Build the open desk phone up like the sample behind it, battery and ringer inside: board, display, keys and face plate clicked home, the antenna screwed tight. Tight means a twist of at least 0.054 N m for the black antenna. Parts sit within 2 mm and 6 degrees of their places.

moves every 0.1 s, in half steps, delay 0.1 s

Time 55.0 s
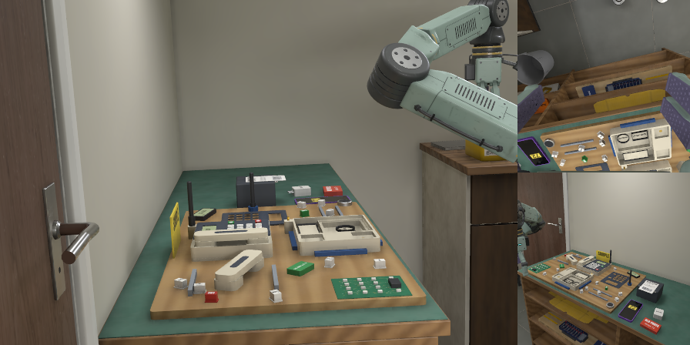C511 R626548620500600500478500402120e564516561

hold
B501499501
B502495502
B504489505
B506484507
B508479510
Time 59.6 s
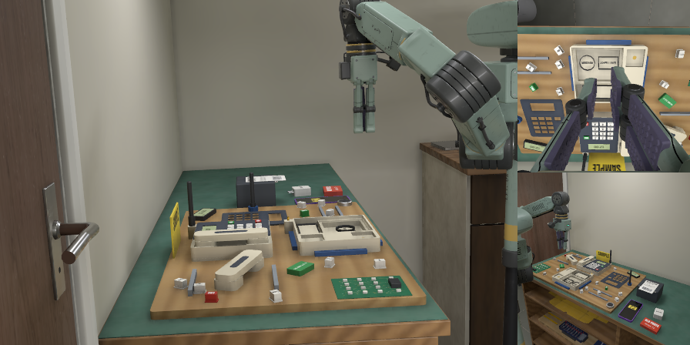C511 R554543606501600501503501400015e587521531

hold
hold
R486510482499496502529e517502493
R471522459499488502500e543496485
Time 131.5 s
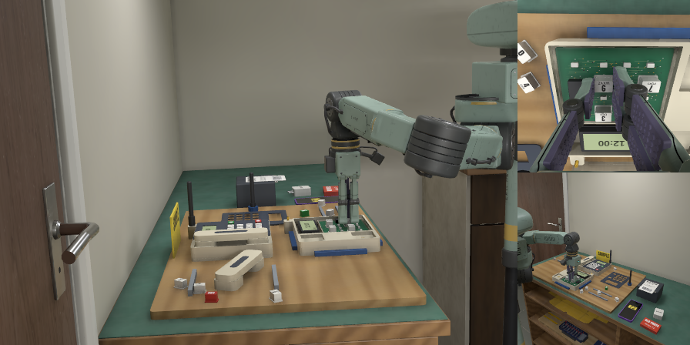C511 R546595615500600500503500400021e574545530

hold
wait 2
R500492500
R501482503500496500504
R498474514500478500500
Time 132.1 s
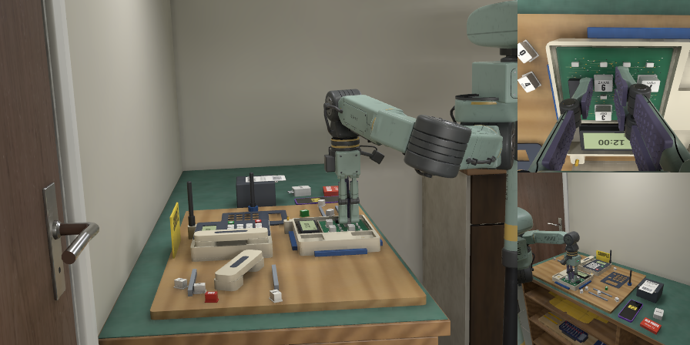C511 R546594615501600500503500400024e574545530

R495474529500456500500
R493478548500430500500
R492486558500414500500
R492490563500408500500
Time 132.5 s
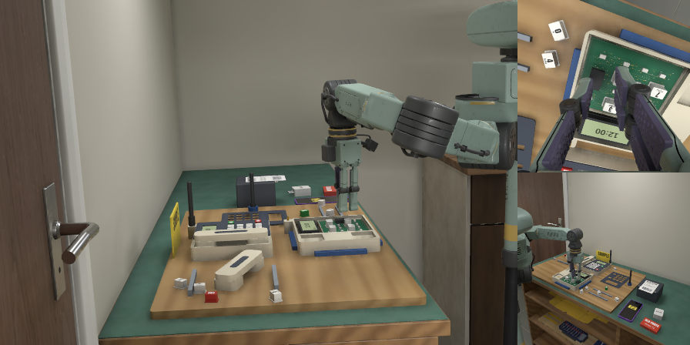C511 R545589622500600500541500409025e570537534

R493494561500406500500
R494498559502406501500e462472546
R492500558502404501500e452504544
R492500558500404500500e452502548
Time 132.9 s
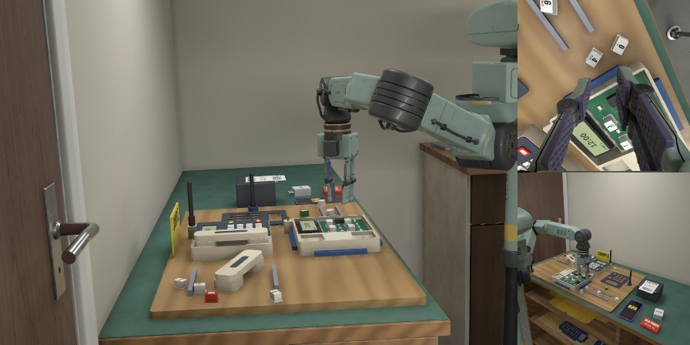C511 R543588637500600500594500465028e559527548

R493500556500406500500e453508551
R491502560500404500500e458498555
R491506560502406501500e459508553
R492510563501406503500e462500557
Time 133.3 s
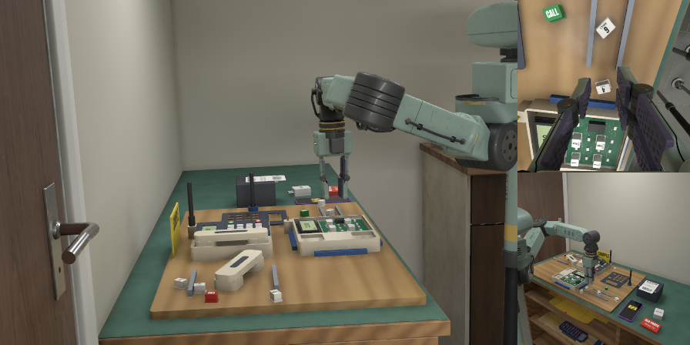C511 R542588648500600500597500525028e552527557

R494514559500414500500e464504556
R494518546500430500500e469516545
R496522531502450501500e480518528
R498514514502474501500e492508512
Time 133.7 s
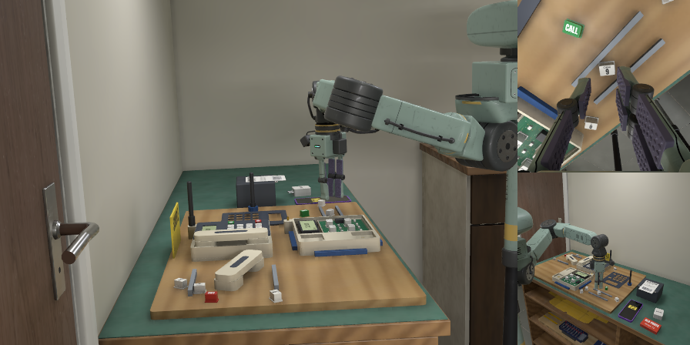C511 R540591659500600499568500573028e544529569

hold
hold
hold
R500512500
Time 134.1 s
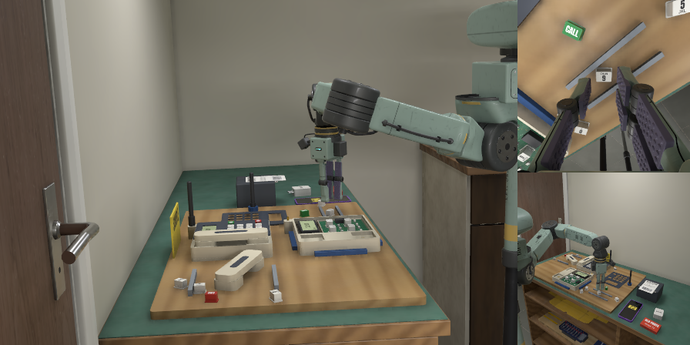C511 R540592660500600500562500578028e543530570

R500524500
R500530500
R500528500
R503522499
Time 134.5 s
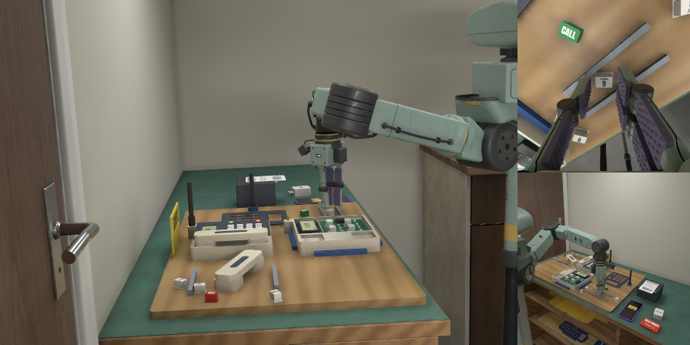C511 R540597660500600500562500578028e543531570

R500514500
hold
R500500500500500500487
hold
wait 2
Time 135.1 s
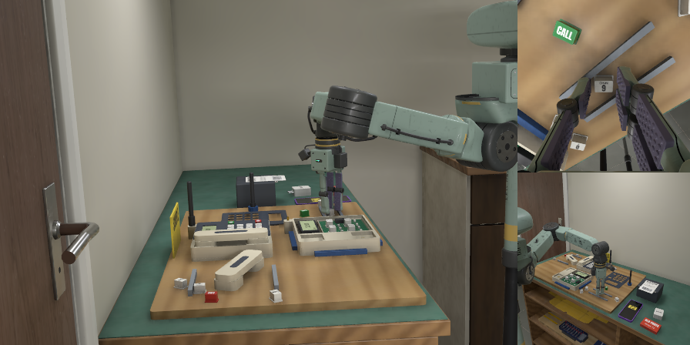C511 R540600660500600500562500578028e542533570

hold
hold
hold
hold
hold
